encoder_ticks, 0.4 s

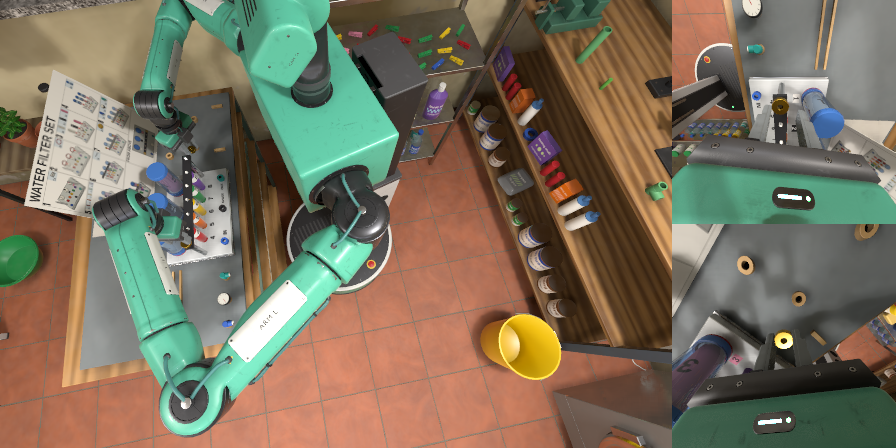R joints 65 71 -78 134 -104 87 -65, 397 -303 981, 0 1 -100, -79 -61 -1, 24. L joints 92 26 -88 113 -88 92 152, 481 34 1090, 0 0 -100, 90 -43 0, 37. Torso joints 714. Base. Camera 190 402 1836, -12 -29 -95, -90 43 -1
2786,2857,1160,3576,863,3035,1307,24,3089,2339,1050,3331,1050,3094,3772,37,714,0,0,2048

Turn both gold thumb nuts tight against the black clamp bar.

2893,2813,1229,3590,1004,3149,1247,10,3089,2339,1049,3330,1050,3094,3772,37,714,0,0,2048
